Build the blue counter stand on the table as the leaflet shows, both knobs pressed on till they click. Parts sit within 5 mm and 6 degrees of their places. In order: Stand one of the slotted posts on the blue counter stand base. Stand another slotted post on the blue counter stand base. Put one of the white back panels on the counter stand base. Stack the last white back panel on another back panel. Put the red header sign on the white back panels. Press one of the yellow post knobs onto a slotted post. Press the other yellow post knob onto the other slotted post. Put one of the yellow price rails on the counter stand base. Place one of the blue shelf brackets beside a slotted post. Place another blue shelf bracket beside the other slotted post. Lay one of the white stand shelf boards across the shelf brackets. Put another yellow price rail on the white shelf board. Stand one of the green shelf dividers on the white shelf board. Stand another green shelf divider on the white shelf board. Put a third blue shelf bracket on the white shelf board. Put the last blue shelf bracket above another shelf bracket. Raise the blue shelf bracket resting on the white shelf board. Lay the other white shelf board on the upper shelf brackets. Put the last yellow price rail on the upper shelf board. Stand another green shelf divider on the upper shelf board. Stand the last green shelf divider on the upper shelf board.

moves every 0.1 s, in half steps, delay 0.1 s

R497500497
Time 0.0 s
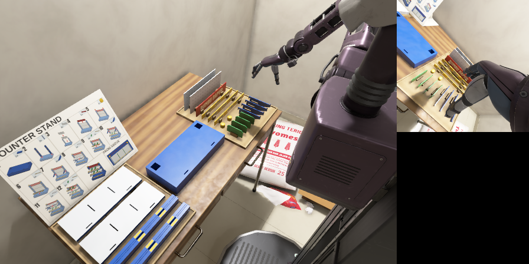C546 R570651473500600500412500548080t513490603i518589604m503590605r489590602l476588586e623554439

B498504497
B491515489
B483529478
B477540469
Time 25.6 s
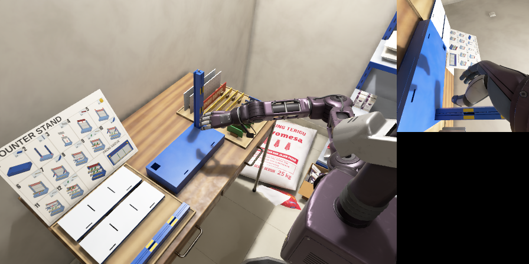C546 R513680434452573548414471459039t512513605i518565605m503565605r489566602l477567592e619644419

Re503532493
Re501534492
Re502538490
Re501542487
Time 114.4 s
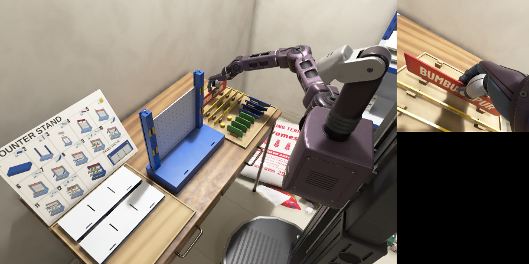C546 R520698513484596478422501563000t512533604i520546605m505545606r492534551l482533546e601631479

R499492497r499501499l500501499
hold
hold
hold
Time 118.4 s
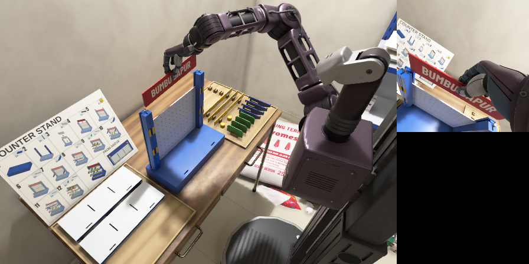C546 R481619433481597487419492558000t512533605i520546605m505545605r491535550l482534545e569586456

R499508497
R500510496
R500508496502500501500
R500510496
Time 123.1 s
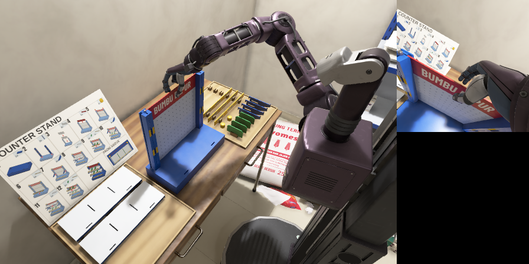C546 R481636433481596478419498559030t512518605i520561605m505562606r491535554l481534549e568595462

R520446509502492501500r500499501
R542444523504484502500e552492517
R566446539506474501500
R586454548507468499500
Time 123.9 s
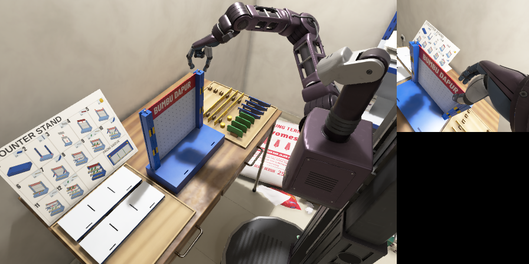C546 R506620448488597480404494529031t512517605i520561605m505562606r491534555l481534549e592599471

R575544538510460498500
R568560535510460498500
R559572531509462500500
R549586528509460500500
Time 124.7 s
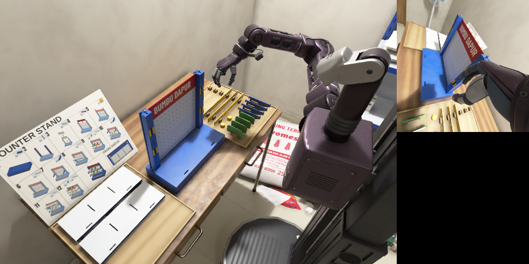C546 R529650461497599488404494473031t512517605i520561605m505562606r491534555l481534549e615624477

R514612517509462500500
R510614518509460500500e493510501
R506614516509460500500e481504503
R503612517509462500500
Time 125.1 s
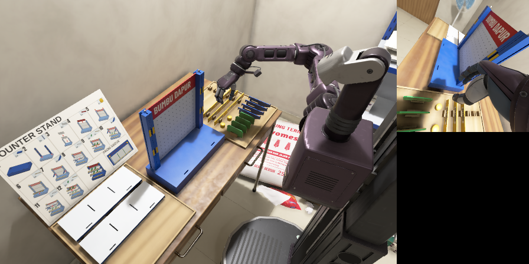C546 R532674465500600493415496447031t512517605i520561605m505562606r491534555l481534549e616629477

R502606516510462502500
R499594513508466501500
R498576510506474501500
R499550506504486500500
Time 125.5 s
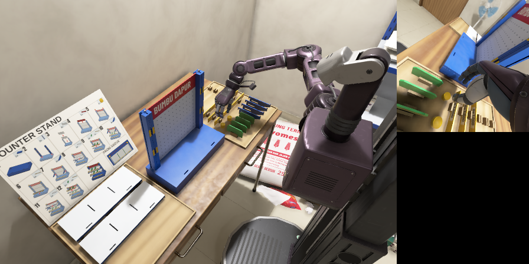C546 R532693469500600498429499429031t512517605i520561605m505562606r491534555l481534549e609630478

R502530501502494501500
R501516498
R499508497
R499504497
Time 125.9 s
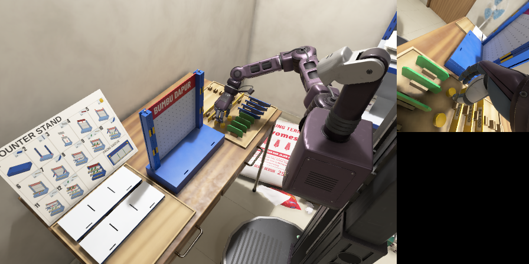C546 R532701470500600499434500425031t512517605i520561605m505562606r491534555l481534549e605632479

hold
hold
hold
R500518500
R500536500
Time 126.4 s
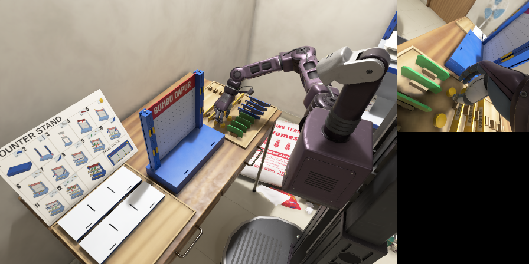C546 R532702470500600500434500425031t512517605i520561605m505562606r491534555l481534549e605632479

R501540498
R501530498e486500502
R501522498e487500501
R501516498e491506500
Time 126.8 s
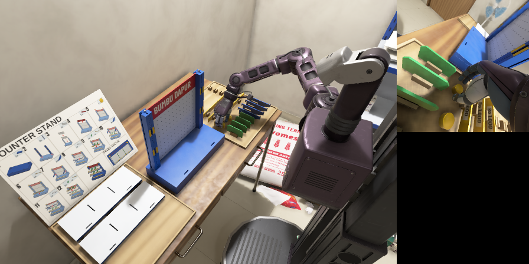C546 R532709470500600499434500425031t512517605i520561605m505562606r491534555l481534549e603634479

R501514498
R501510498
hold
hold
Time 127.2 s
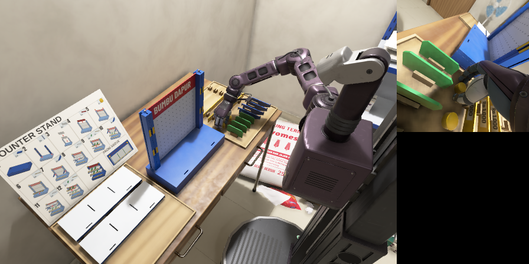C546 R532712470500600500434500425031t512517605i520561605m505562606r491534555l481534549e602635479

hold
Rt500507500i500495500m500494500l501499501
hold
Rt500507500i500495500m500494500
Rt500506500i500494500m500494500
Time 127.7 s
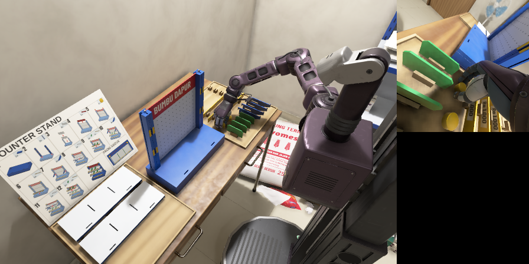C546 R532712470500600500434500425021t513523605i520557605m505557606r491534555l482533550e602635479

Rt500506500i500495500m500494500
Rt500501499i500494500m500499499
Rt500503499i500498500m500497499
Rt500509498i500497499m500495498
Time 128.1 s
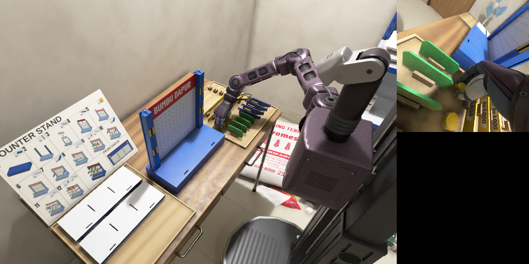C546 R532712470500600500434500425017t513524605i520552606m505555606r491534555l482533550e602635479

Rt501514496i499496498m500493497r500500498l500500498
Rt501517495i499495498m500492497
Ri499494498r500500497l501500498
Rt501514495l501501498
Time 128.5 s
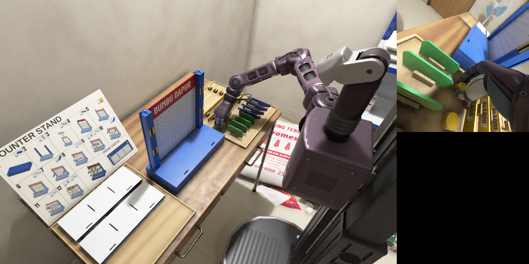C546 R532712470500600500434500425014t513526605i520552605m506554606r491534554l482533548e602635479

Rt501514496r500500498
Rr500500498l500500498
hold
Rt501511497i499496499m499494498l500500499
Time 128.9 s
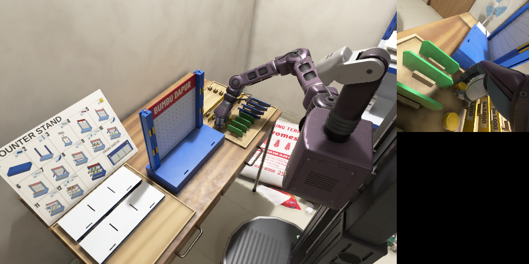C546 R532712470500600500434500425014t513526605i520552605m506554606r492534551l482534546e602635479

Rt500504499i500499499m500498499
R498496499t500499500i500501500m500501500r500500501l500500501
Rt500497500i500503500m500503500
R499498497t500495500i500505500m500505500
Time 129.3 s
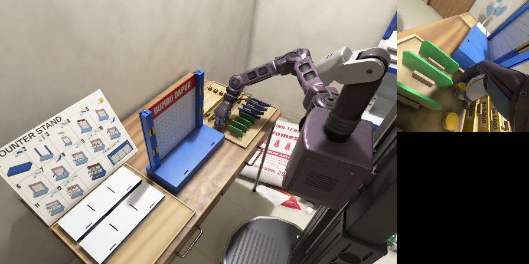C546 R532711470500600500434500425017t513525605i521553605m506555606r492534551l482534546e601635479

Rt500491499i500509500m500509499r500500502l500500501
Rt500493499i500507500m500505499l500500501
Ri499504500l500500501
Rt500499500m500499500r500500502l500500501
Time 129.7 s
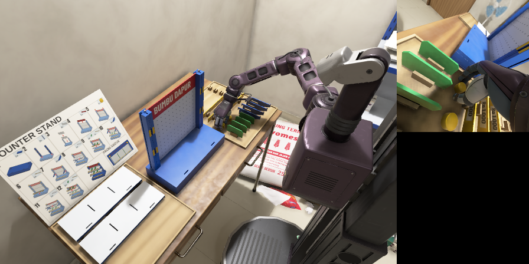C546 R532711470500600500434500425032t513517604i520562605m505563605r492533553l482533547e601635479

R501490498l500500501
R501472498l500500501
R501458498503500499500l501499502
R500454500
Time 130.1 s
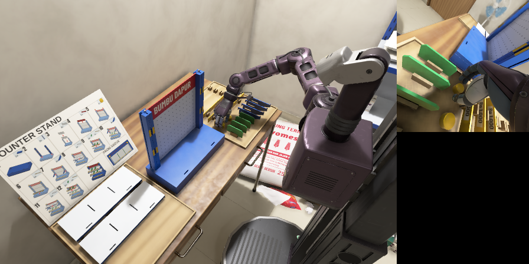C546 R532708470500600500434500425032t512517604i520562605m505562605r492533555l482533548e602634479

R501464498
R499478497
R499488497
hold
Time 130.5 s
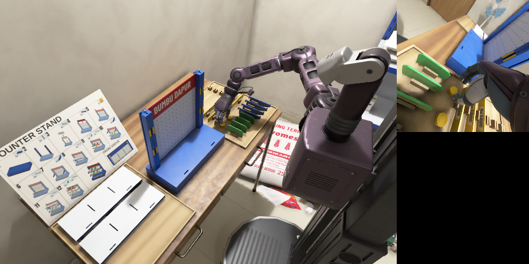C546 R532702470500600501434501425032t512517604i520562605m505562605r492533555l482532550e605632479

hold
hold
R496520498
R493536497
R495538498
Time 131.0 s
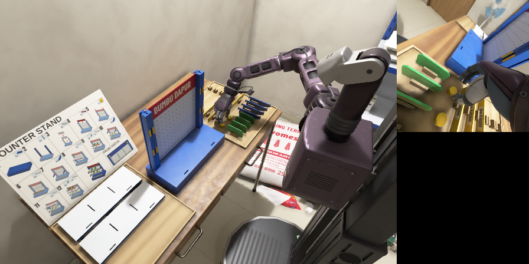C546 R532703470500600501434501425032t512517604i520562605m505562605r492533555l482532550e604632479

R497530497
R499522497
R501518498
R501512498
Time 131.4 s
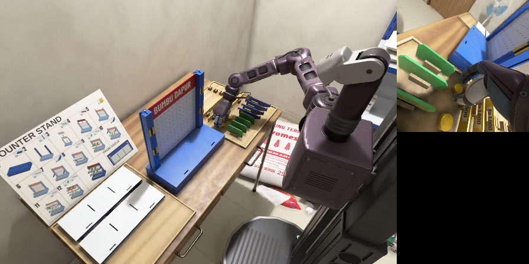C546 R531710470500600500434501425032t512517604i520562605m505562605r492533555l482532550e601635479

R501508498
R499504497
hold
hold
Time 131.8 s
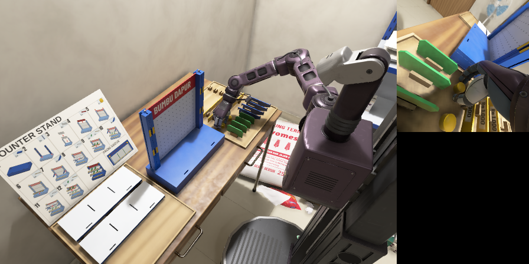C546 R531712470500600501434501425032t512517604i520562605m505562605r492533555l482532550e601635479

hold
Rt500505500i500495500m500495500
hold
Ri500495500m500495500
Rt500504500i500495500m500495500
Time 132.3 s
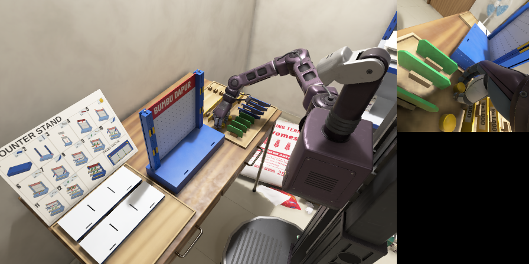C546 R531712470500600501434501425024t513521604i520558605m505558605r492533555l482532550e601635479

Rt500504500i500495500m500495500
Rt500504500i500495500m500495500
Rt500499500i500495500m500495500
Rt500503499i500499499m500498499
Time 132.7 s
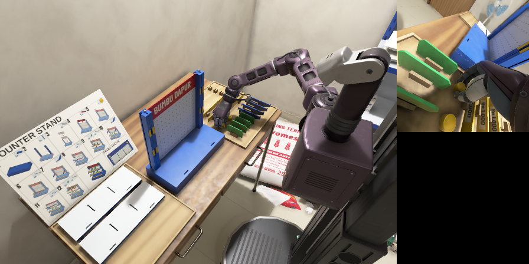C546 R531712470500600501434501425017t513523605i520553606m506553606r492533555l482532550e601635479

Rt501509498i500498499m500498498r500501499l500501499
Rt501515496i499497498m499497497r500500497l500500498
Rt501513497i499495499m499496498
Ri499494498m500494498r500500498l501500498
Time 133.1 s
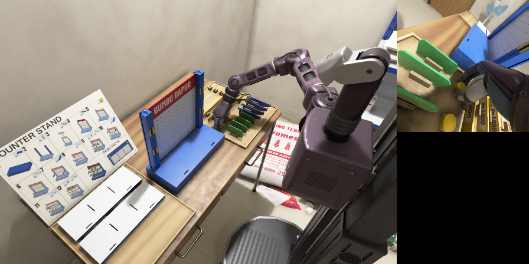C546 R531712470500600501434501425015t513525604i520553605m505553605r492534553l482533548e601635479

Rm500494498r500500498l501501498
Rr500500498
Rr500500498l500500498
R501498498
R501492498r500500498l500500498
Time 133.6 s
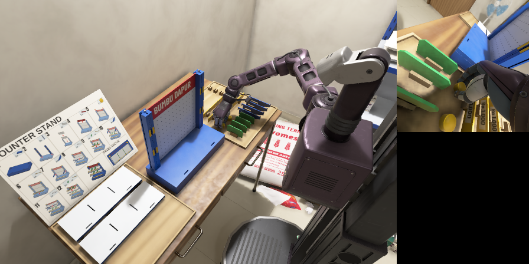C546 R531712470500600501434501425015t513524604i520552605m505552605r492534551l483534546e601635479

R501484498
R501474498e508484501
R499464497r500501499l500501499
R497460488
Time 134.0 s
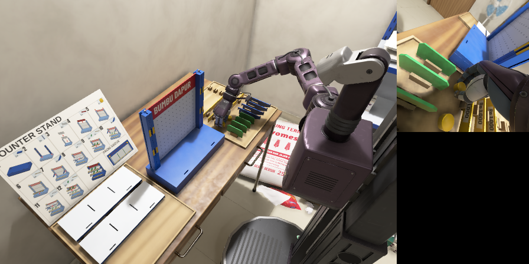C546 R531709470500600501434501425015t513524604i520552605m505552605r492534549l482533544e602634479

R498456475
R493442457
R486428443r499501499l500501499
R479416436
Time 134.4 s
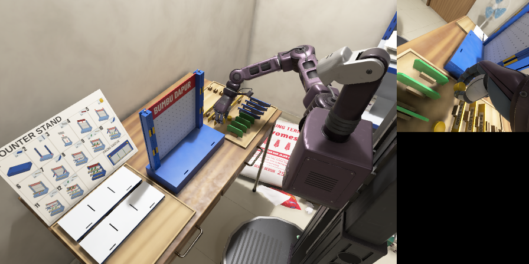C546 R530700465500600501434501425015t513524604i520552605m505552605r492534548l482534543e604631479

R475412434
R469412433e478466499
R464414433e466460498
R462416434e460456495
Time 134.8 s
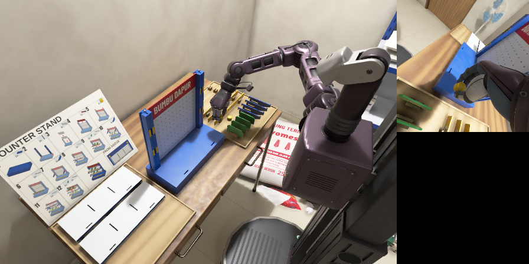C546 R525682452500600501434501425015t513524604i520552605m505552605r491535547l482535542e603625479

R457414435e455454493
R454416437e448454490
R448418439e441450484
R445420442e437450478
